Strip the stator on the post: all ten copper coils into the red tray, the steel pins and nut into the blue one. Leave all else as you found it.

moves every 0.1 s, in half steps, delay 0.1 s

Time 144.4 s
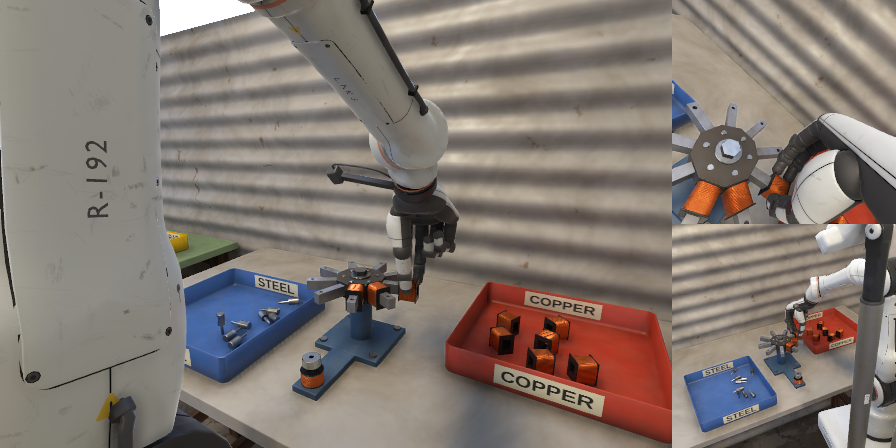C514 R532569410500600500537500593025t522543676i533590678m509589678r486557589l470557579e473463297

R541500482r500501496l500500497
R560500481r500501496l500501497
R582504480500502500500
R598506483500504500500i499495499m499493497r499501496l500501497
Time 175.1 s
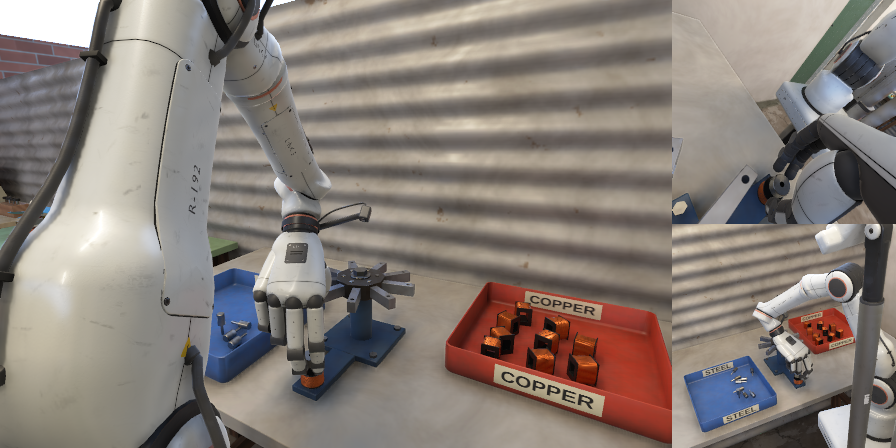C514 R488589384500600500486500401036t521538676i534595678m509596678r486557594l470556585e474473329

hold
R501498496502500500500
hold
R500498498
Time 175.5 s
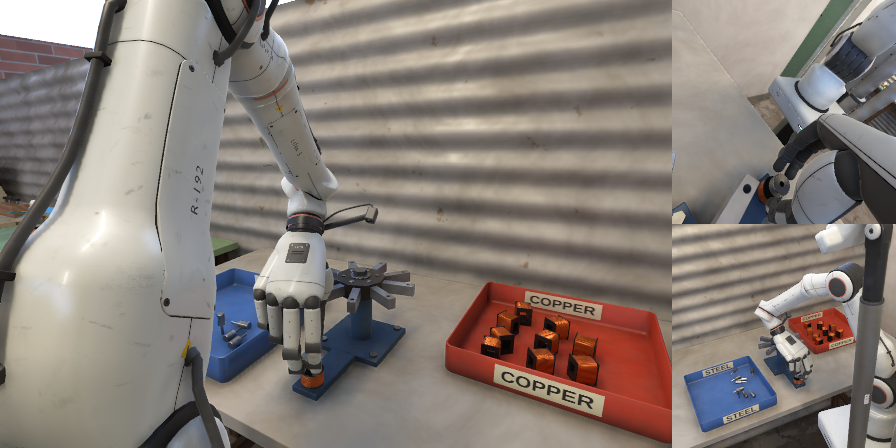C514 R488589384500600500484500401036t521538676i534595678m509596678r486557594l470556585e474473329

R500498498t500502500i500498500m500498500
R500498498500498500500t500504500i500496500m500496500
R500498498500494500500t500504500m500496500
R500498498500492500500t500504500i500496500m500495500
R501498496500492500500t500504500i500496500m500496500
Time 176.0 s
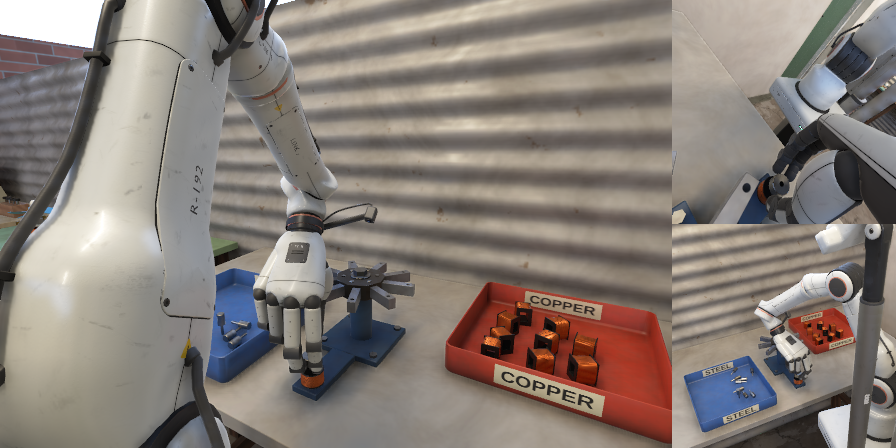C514 R487589384500600500486500401029t521541676i534592678m509592678r486557594l470556585e473473329

R503498496500488500500i500496500m501500500
R502498498500478500500t500499500i500499500m500501500
R500498498500446500500t501503499m500497499r500500499l500500499
R498498498500412500500t501507498i499498499m499494498r500500496l500500497
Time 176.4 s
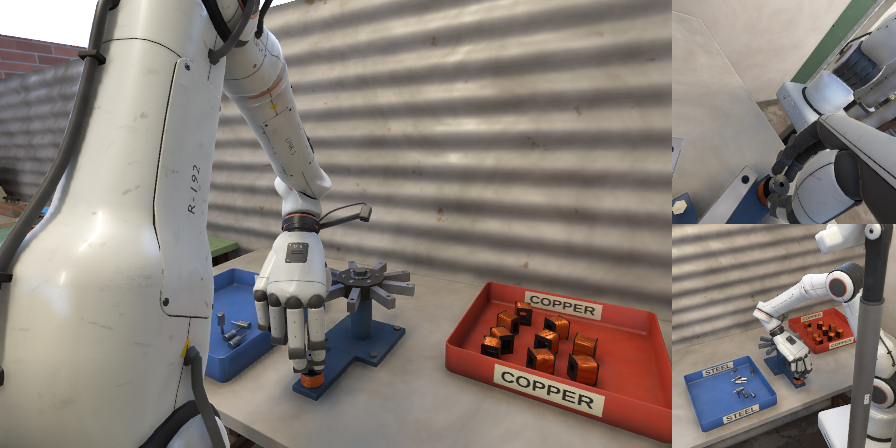C514 R488589384500600500497500400025t521543677i534589678m509591678r486557594l470556585e472472328

R498498498500398498500t501509498i499496499r500500496l501501496
R500498498500394498500t500510498i499496499r500500496l501501496
R500496498500394498500r500500496l501501496
R501494496500394498500m500495499r500500496
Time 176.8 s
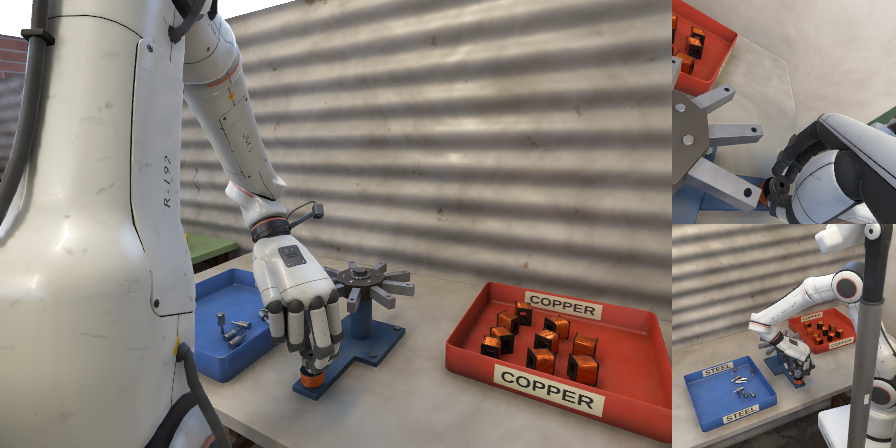C514 R487589384499600500571500430023t521544676i533588678m508589678r486557589l470557580e465467315

R501494496502394498500r500501496l500501497
R501492496502394498500t500511497r500501496l500501497
R501492496500396498500
R501492496500400498500r499501496l500501497
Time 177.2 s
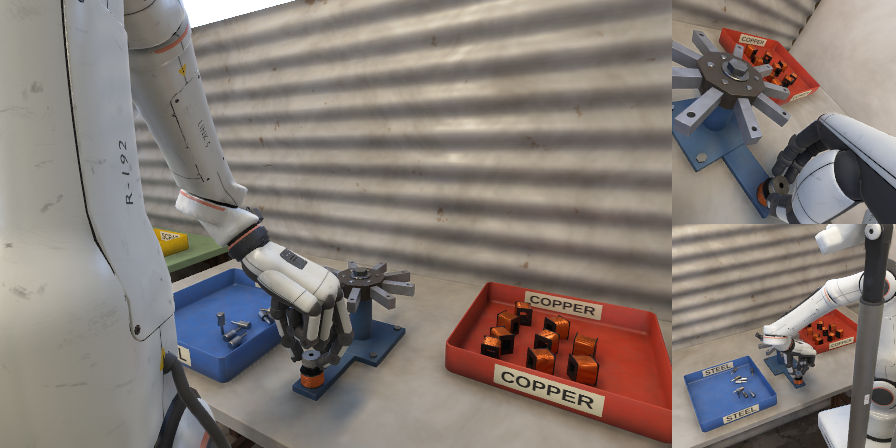C514 R487589384499600500600501491023t521544677i533587678m508588678r487557584l470558576e466463298

R501492496502438500500
R503492496502478500500
Ri500496499r500502499l500501499
hold
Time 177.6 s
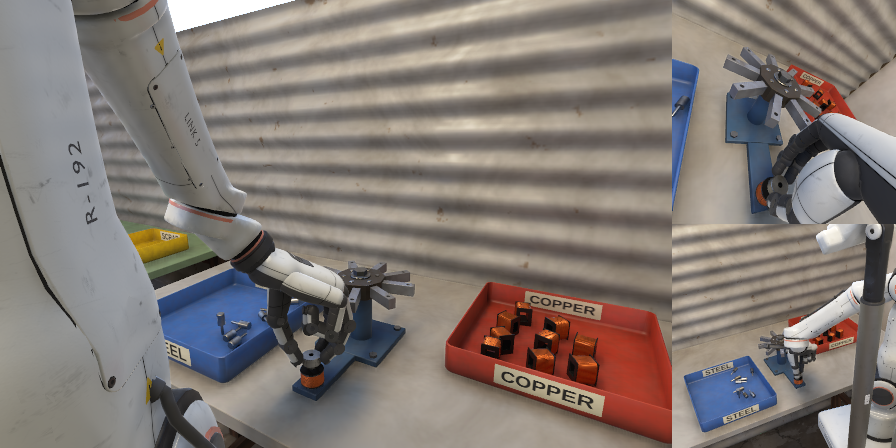C514 R487588383500600499592500539022t522544676i533588678m508588678r486558581l469559573e468463283

R502496498502502500500t499508498i499497499m500497499
R502498498502504500500t500503500i499499500m500499500r500499500l500499500
R502500498t500499500i500501500m500501500
R502502498500504500500t500499500i500502500m500501500
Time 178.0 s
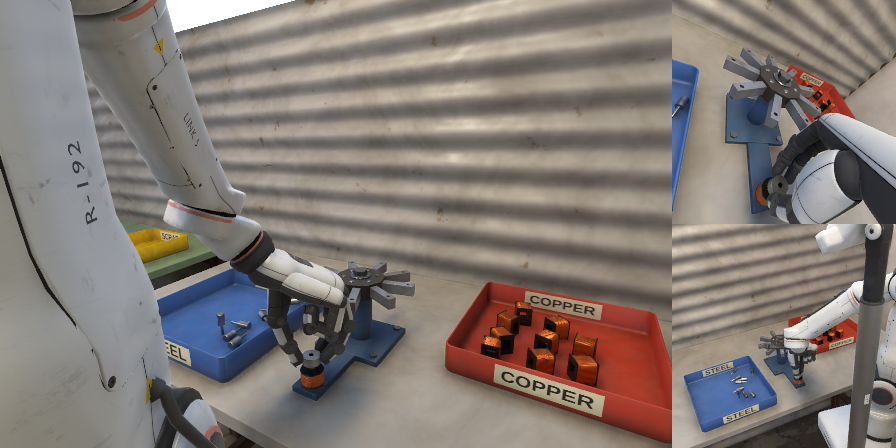C514 R487588383500600500593500537024t521543677i533588678m508588678r486559580l469559573e468463283

R502502500500510500500t500498500i500502500m500502500
R502502500500542500500t500498500i500503500m500503500
R502500500500576500500t500497500m500503500
R500502500500592502500
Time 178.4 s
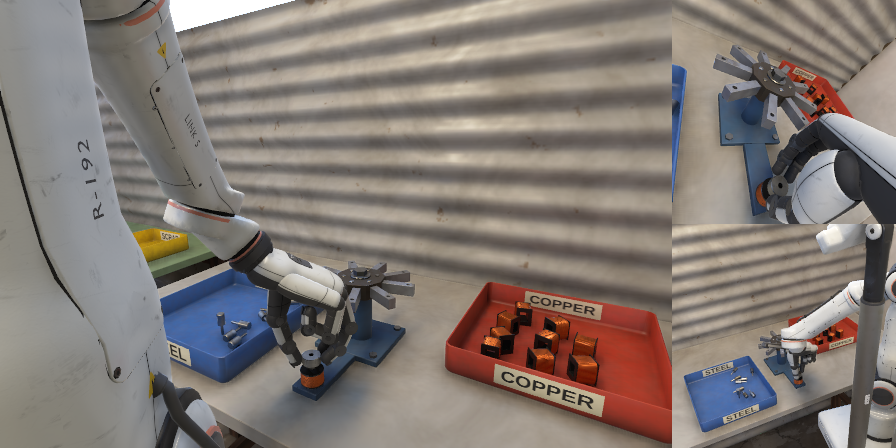C514 R487588383500600501597500524028t521541677i534591678m508591678r486558580l468559573e467463287

R500502500500592502500
R502500500498592500500t500500499i500501500m500501500r500498504l501498505
R502500500498594502500t500501500r500499508l501498504
R502502500498594502500l502497505
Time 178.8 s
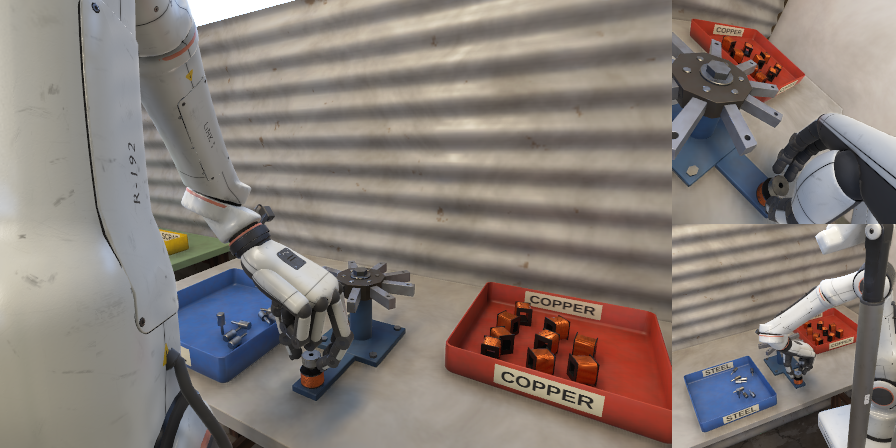C514 R487589383500600501590500457032t521539677i534592678m508593678r486558581l469558574e465465308

R502500498500592502500r500500504l501499506
R502500498500592502500r500500503
R503500496500594502500r500500503l500501504
R502500498500592502500r500500503l500500503
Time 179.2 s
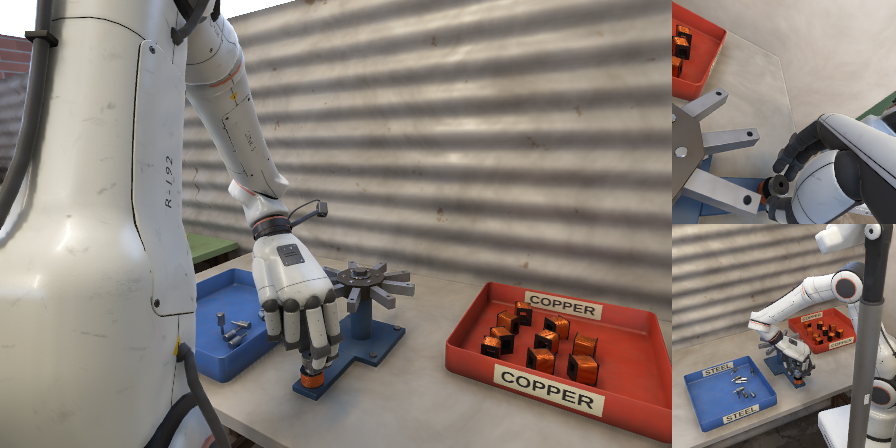C514 R487589384501600501541501409032t521540677i534593678m508593678r486557589l470556582e468470323

R502500498500586502500r500500503
R502500498500554502500
R503498496500518502500
R501498496502504502500
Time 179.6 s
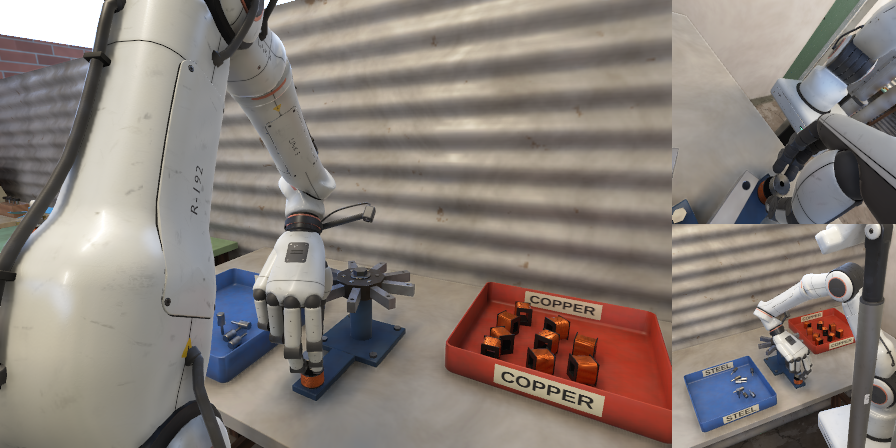C514 R488589384501600500485500401032t521540677i534593678m508593678r486557593l470556585e473473329

hold
hold
R500498498500496500500t500504500i500498500m500496500
R500498498500492500500t500506500i500496500m500494500
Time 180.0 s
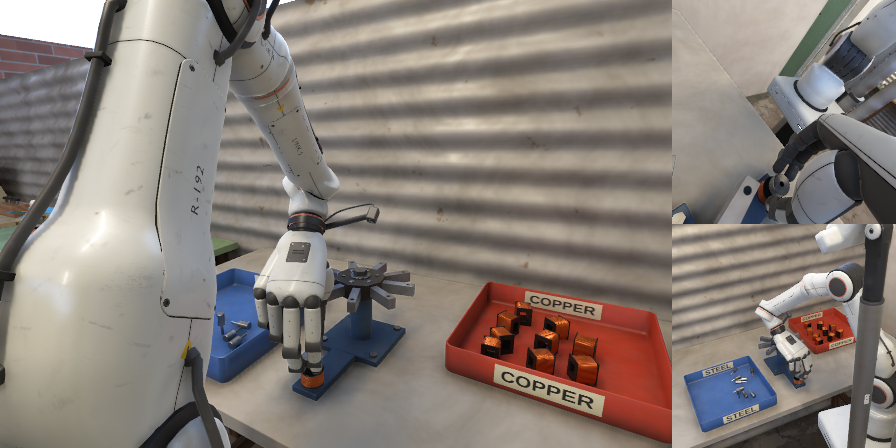C514 R488589384500600500483500401032t521540677i534593678m508593678r486557593l470556585e474473329

R500498498500488500500i500496500m501494500
R501498496500480500500t500505500i500495500m500499499
R501498496500446500500t500502499i500499500m500497499
R500500498500410500500t501507498i499499499m500495498r499500499l501500498
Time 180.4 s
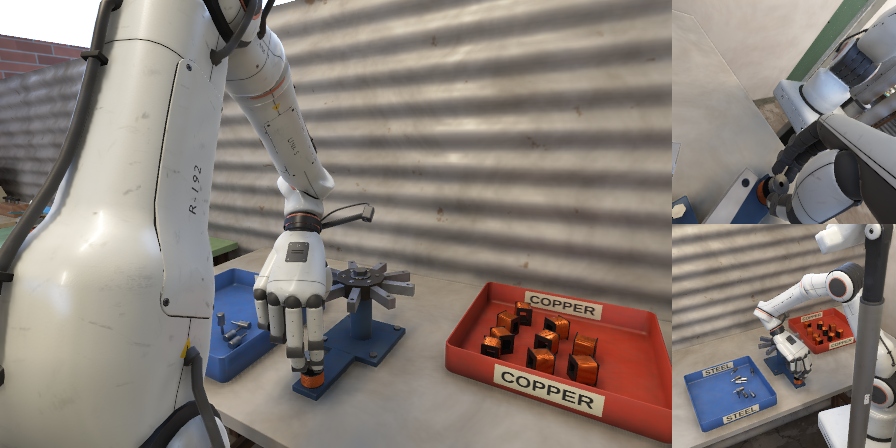C514 R487589384500600500493500400024t521544677i534589678m509590679r486557593l470556585e473472328

R500498498500396498500t501511497i499497499m500494498r500500496l501500496
R500498498502390498500t501513497i499496499m500493498r500500496
R500496498502392498500r500500496l501501496
R500494498500394498500r500500496l501501496
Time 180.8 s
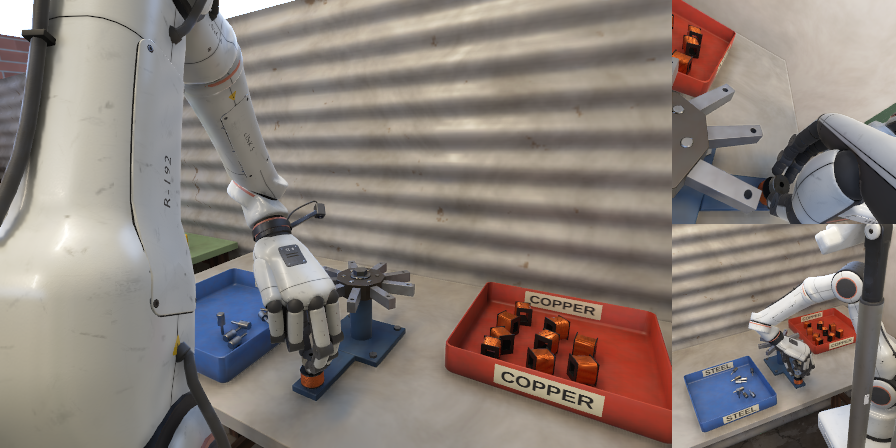C514 R487589384499600501570501429022t521545677i533588678m509589678r486557589l470556581e465467315

R500494498500394498500r500501496
R501492496502396498500m500494497r500501496l500501497
R503492496502394498500r500501496l500501497
R503492496502404498500
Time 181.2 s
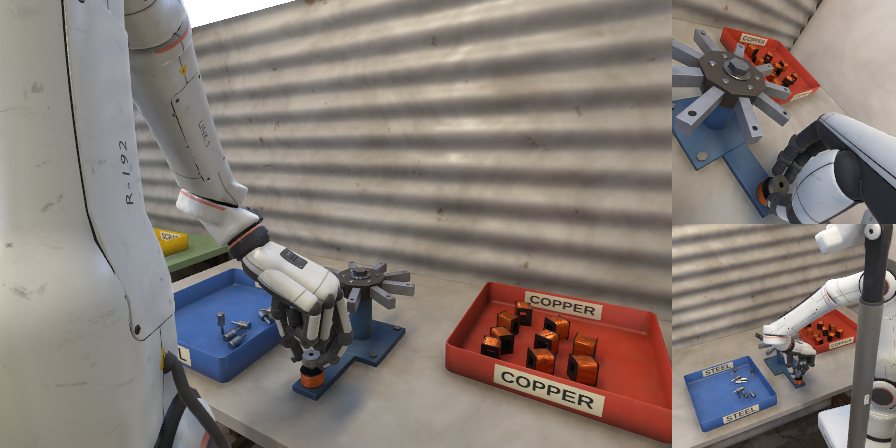C514 R487589383499600500600501493022t521544677i533588678m509588679r486557585l470557577e466463298

R502492498502442498500r499501497l500501497
R502492498502482498500
Rr499502498
R502492500502502500500
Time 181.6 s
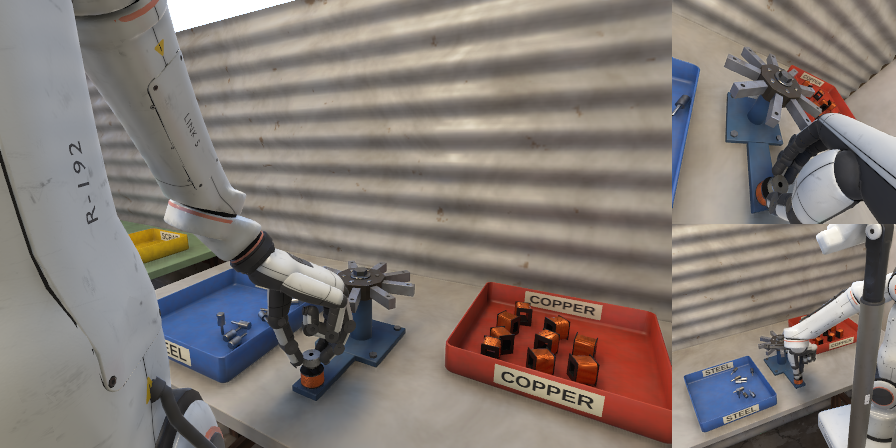C514 R487588383500600499592500539022t522545677i533589678m509588678r486558581l469559573e468463283

hold
R502494500t500509497i500497499m500496498r500501499
R502496500502504500500t500503499i500499499m500499499
R502500500t500499500i500501500m500501500r500499500
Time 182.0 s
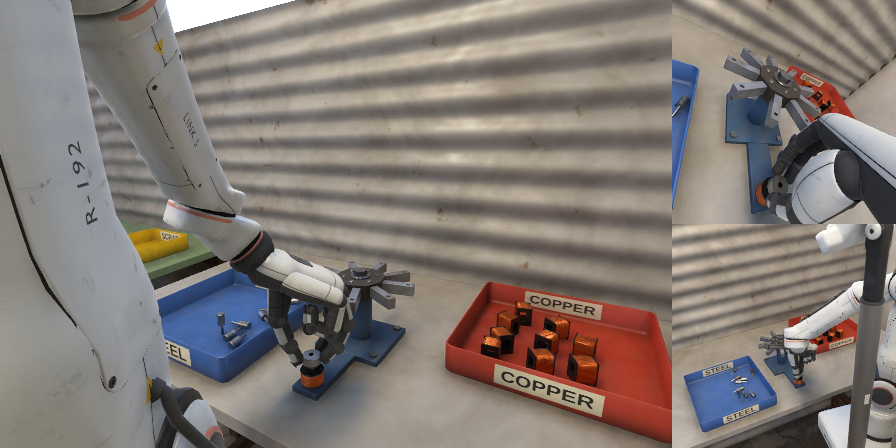C514 R487588383500600500592500539022t522544677i533588678m509588678r486560580l469559573e468463282

R502502498500504500500i500502500m500501500
R502502498500510502500t501499500i500503500m500502500
R502502500500542502500t501498500i500503500m500503500
R502502500500574500500t500495499i500504500m500504500r500500502l500499502
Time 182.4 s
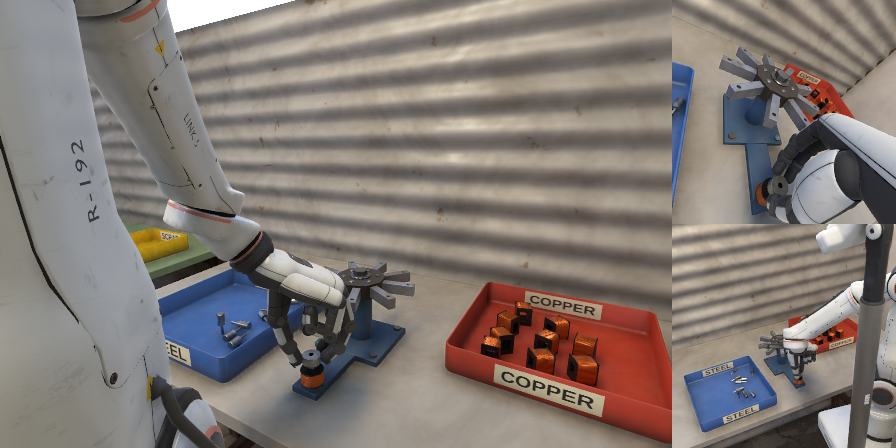C514 R487588383500600501594500534026t522542677i533590678m509590678r486559580l469559573e468463284

R500502500498588500500i500502500r500500505l501497504
R500502498498592502500t499499500r500499505l501498507
R500502498498594502500r500499509l500499504
R502502498498594502500r500499506l500500502
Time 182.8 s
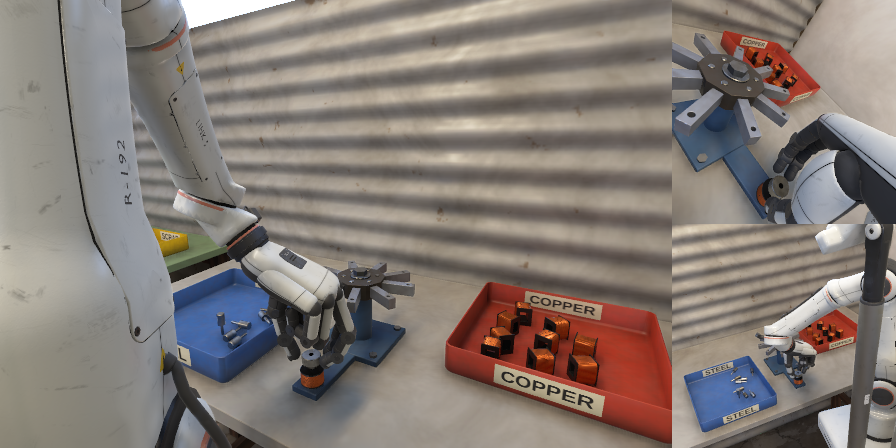C514 R487588384500600501594501465034t522538677i533594678m509593678r486558586l470556578e465465308

R502502498498592502500t500501500r500500506l500500502
R502500498498594502500
R502500498500592502500l501500502
R503500496500594502500r500500501l501500502
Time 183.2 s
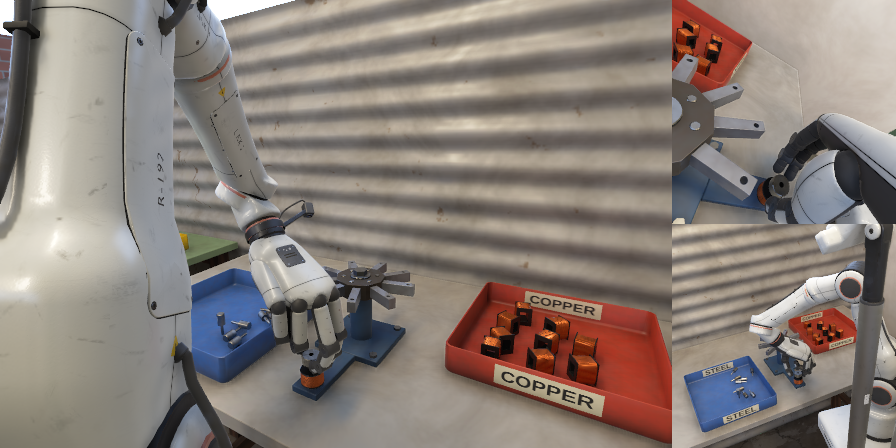C514 R487589384500600501558501418033t521539677i533594678m509594678r486557593l469556581e466468320

R503502496500594502500l500500502
R503500496500588502500l500500502
R503500496500554502500
R501498496500518502500l501499501
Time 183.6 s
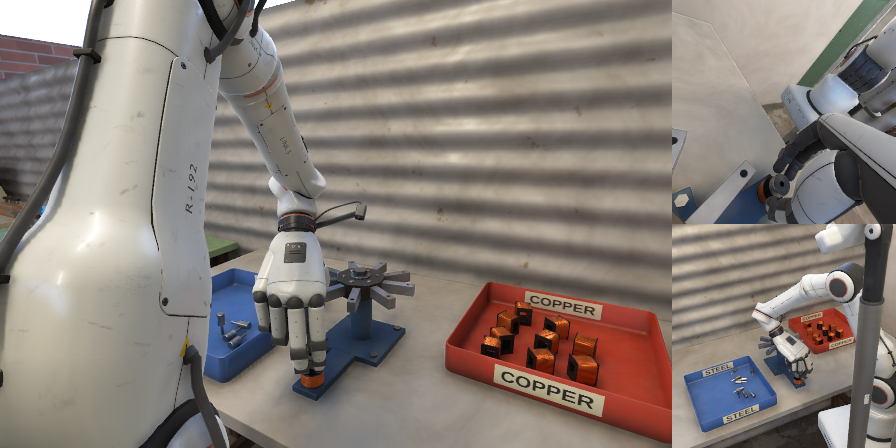C514 R488589384501600500487501401033t521539677i533594678m509594678r486557594l469556583e473472328

hold
hold
R500500498500496500500t500504500i500499501m500497500
R500500498500494500500t500506500i500497501m500495500
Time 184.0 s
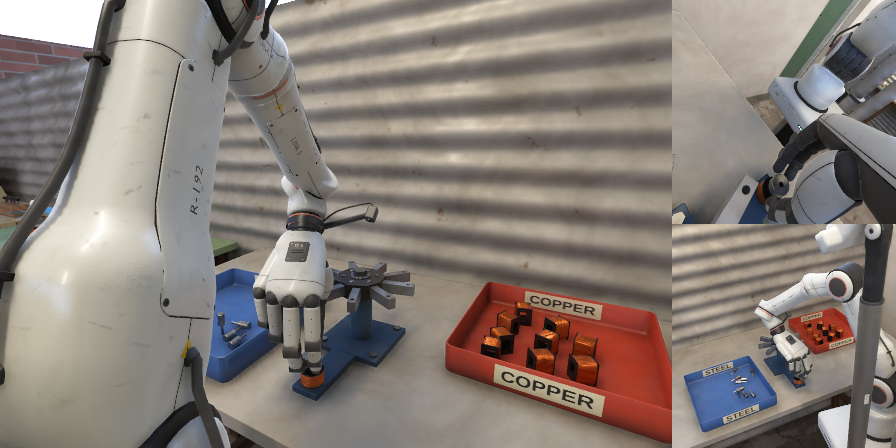C514 R488589384500600500484500401033t521539677i533594678m509594678r486557594l470555584e474473329

R500500498500490500500t500506500i500496500m500495500
R503498496502478500500t500506500i500494500m500499500
R501498496502444500500t500501500i500494500
R500498498500412500500t500503499i500499499m500498499
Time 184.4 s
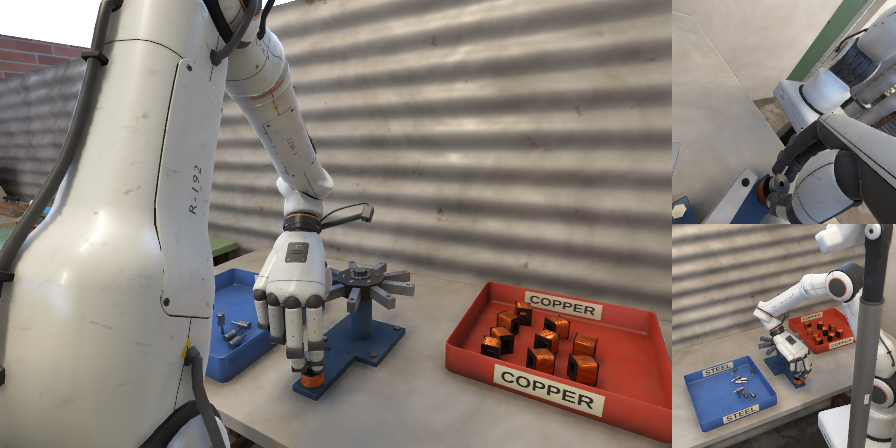C514 R488589384500600500494500400024t521544677i534590678m509590678r486557594l470555584e473472328

R500498498500396498500t501508498i500499499m500495499r500500498l500500499
R500498498500392498500t501513496i499497498m500494498r500500496l501500496
R500496498500394498500t502513496i499495498m500494497r500500496
R500494498500392498500i499496499m500494498r500500496l501501496
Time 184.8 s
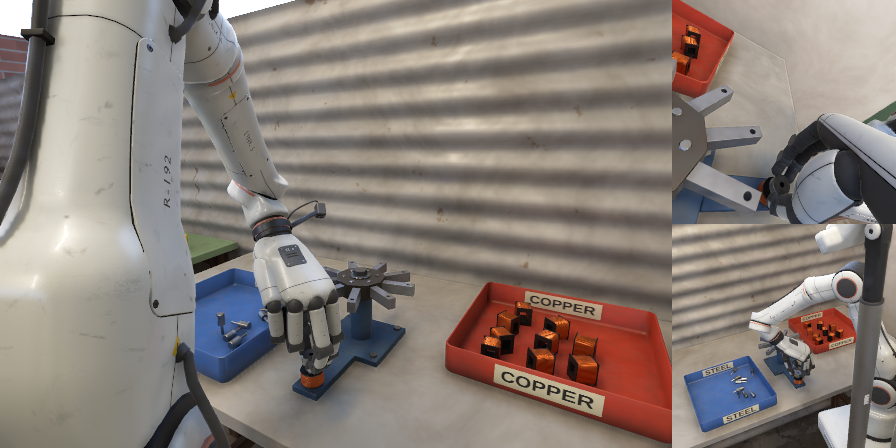C514 R487589384499600500569501428022t521545677i534588678m509589678r486557591l470555581e465467315

R501492496500392498500r500500496l501501496
R501492496500392498500r500500496
R503490496502394498500r499501496l500501497
R503490496502404498500t500513497r499501496l500501497
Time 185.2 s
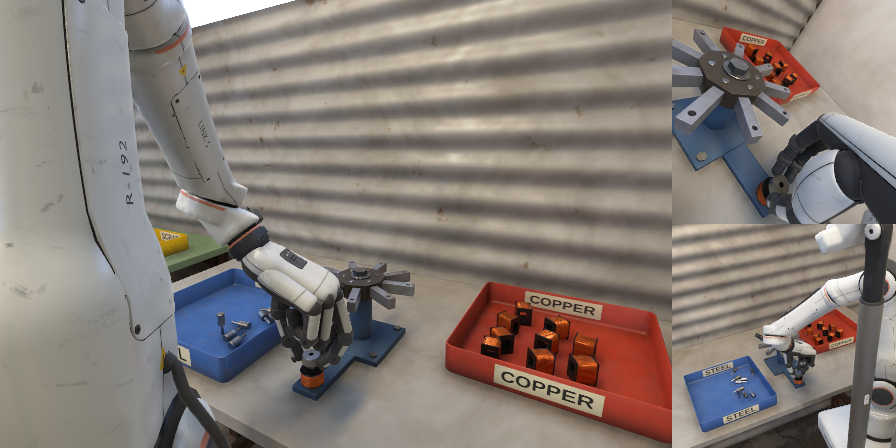C514 R487589383499600499600501502022t522544677i533588678m509589678r487557586l471556577e467463292

R502490498502440498500
R502494498r500501497l500501497
hold
R500498500502502500500t500510497m499495498r500502498l500501498
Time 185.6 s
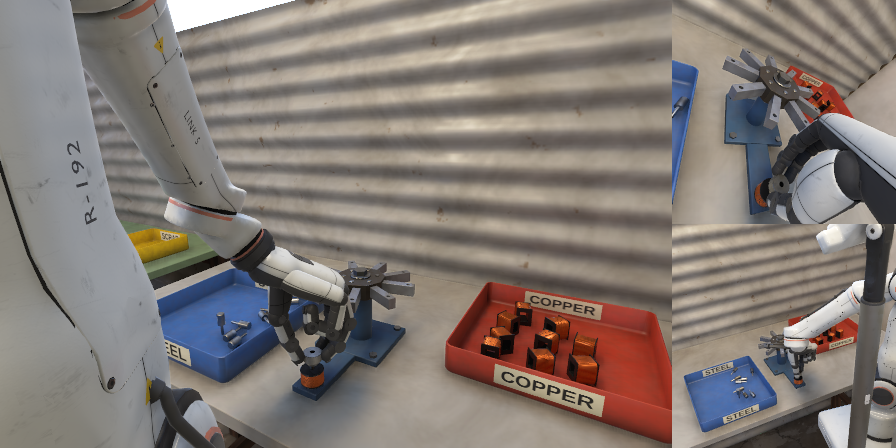C514 R487588383500600500592500539022t522545677i533588678m509589678r486558582l470558574e468463282

R500496498t500509498i500497499l500501499
R502482498r499502499
R502462498m500496498r499502499
R502432498m500495498
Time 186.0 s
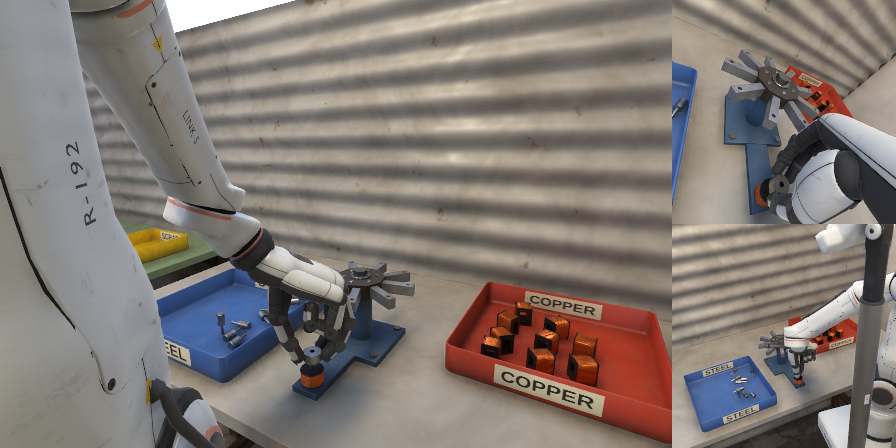C514 R487586383500600500593500538022t522545677i534588678m508589678r486560580l469559572e468463281

R500414498
R495416503t501510497
R487438508t501511497i499496499m500494498
R465466527t501512497i499495499
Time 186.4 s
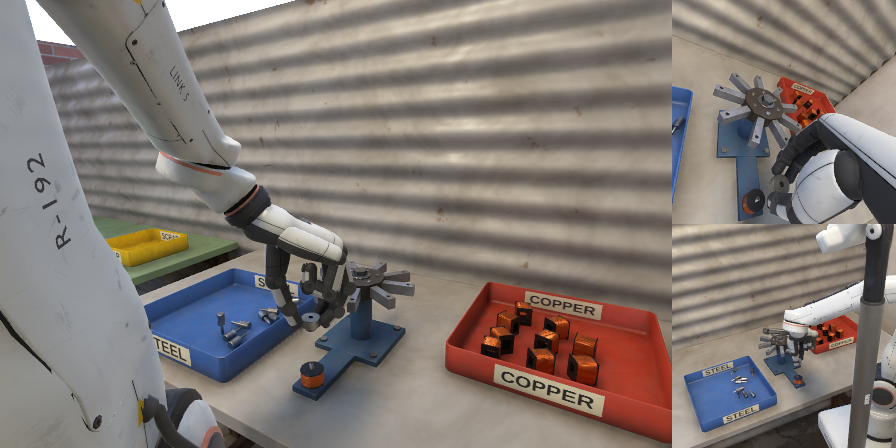C514 R487570383500600501593499538022t522545677i534589678m508589678r485561580l469559572e469464271

R442490546
R426508559
R420516563m500493497
R420520563
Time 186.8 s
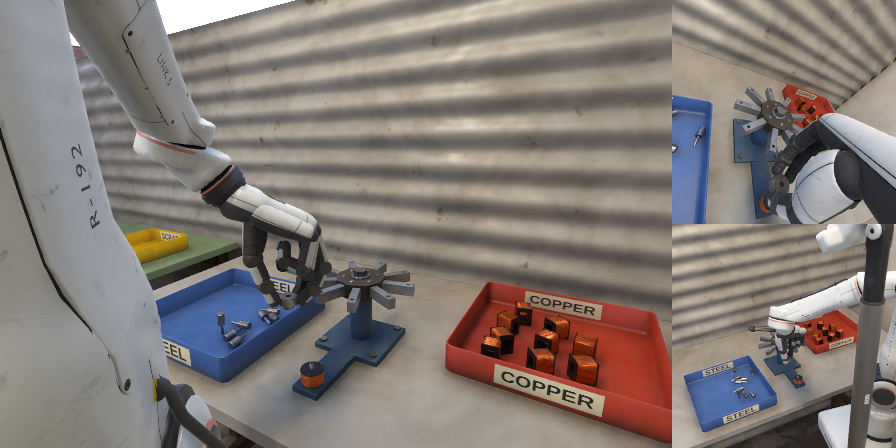C514 R475566392501600500593499538022t522546677i534589678m509589678r485561580l469559572e469463282

R418518562
R420518563
R417518564
R420518563
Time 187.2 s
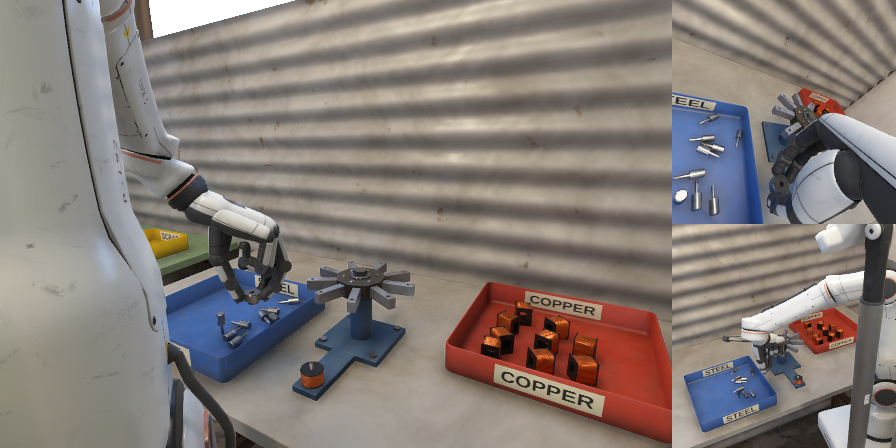C514 R457571406501600500593499538022t522546677i534588678m509589678r485561580l469559572e462464301

R418518562
R420520563
R420524563
R426538558
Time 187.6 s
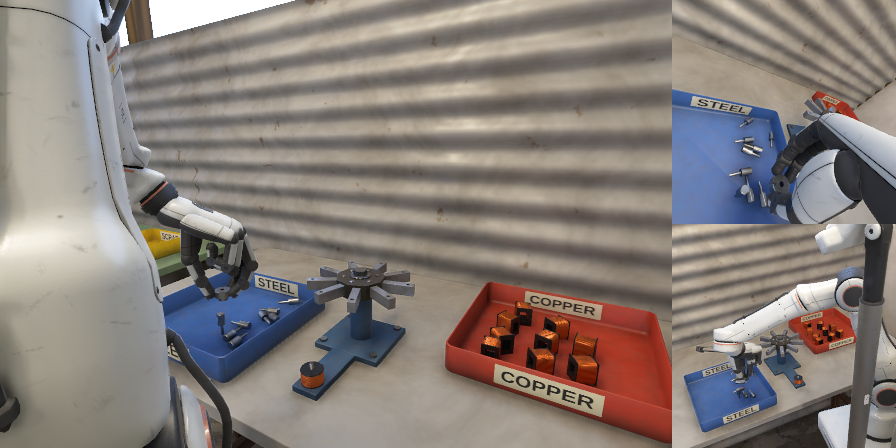C514 R439575419501600500593499537022t522546677i534588678m509589678r485561580l469559572e452469318

R438554549
R458572534502498502500
R479582517
R493568505
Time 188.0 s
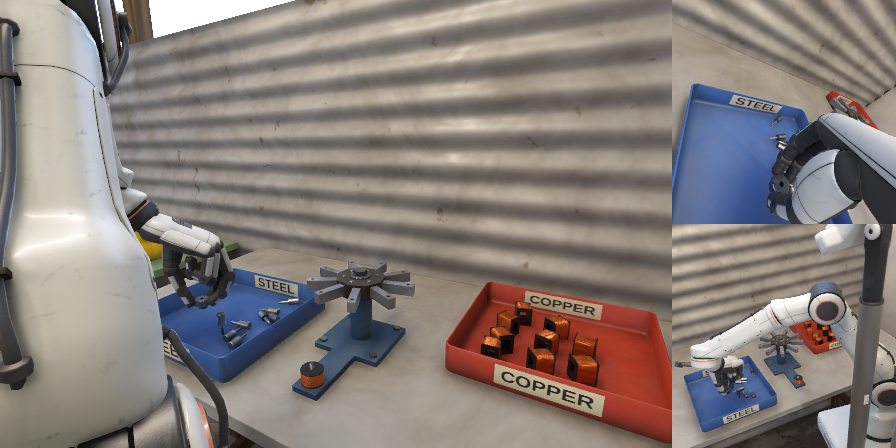C514 R424589430501600499593499538022t522546677i534588678m509589678r485561580l469559572e441480334

R500546500
R502520498
hold
hold
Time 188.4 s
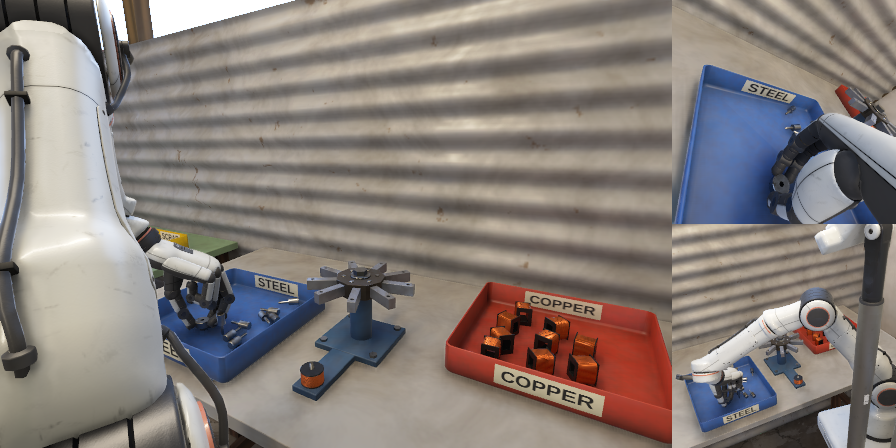C514 R424598431501600500592500538022t522546677i534588678m509589678r485561580l469559572e440481336

R502498498t500508498i499497499m500496499
hold
hold
R502498498m500495498
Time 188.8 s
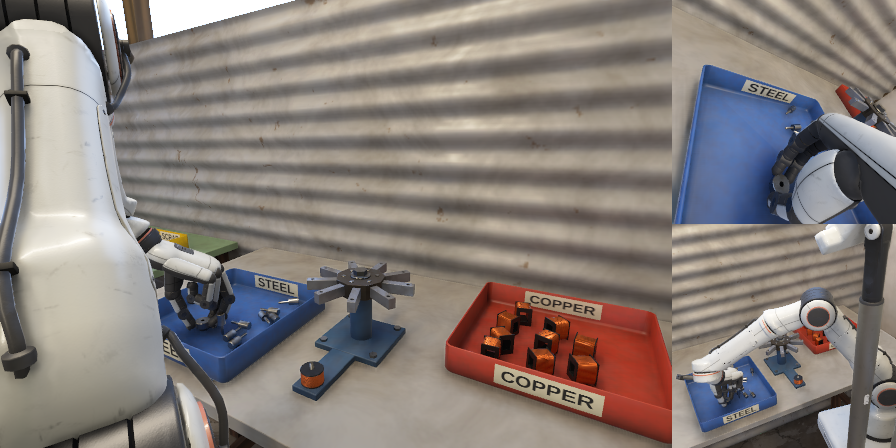C514 R424598431500600500592500538022t521545677i534589678m509590679r485561580l469559572e440481336

hold
R502498498
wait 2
Rt500504499i500498499m500497499
Rt500501500i500499500m500499500
Rt500499500i500501500m500501500
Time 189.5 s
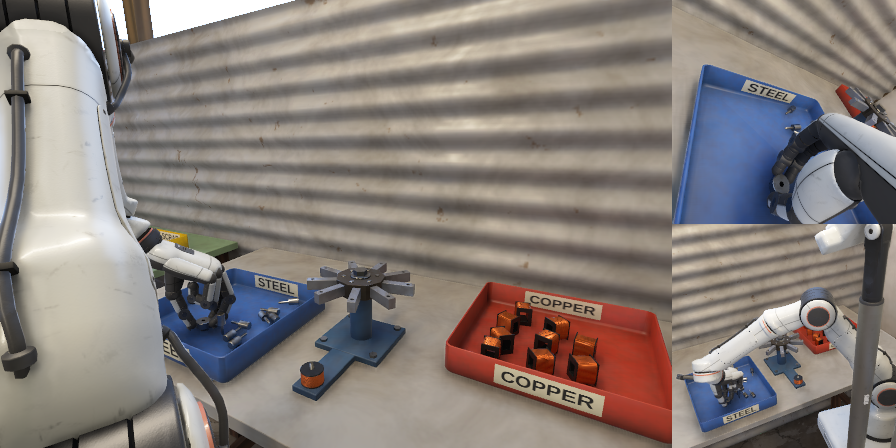C514 R424598431500600500592500538023t521545677i534589678m509590678r485561580l469559572e440481336

Rt500499500i500502500m500502500
Rt500498500i500503500m500503500
Rt500498500i500503500m500503500
Rt500492499i500508500m500507499r500497504l501498505
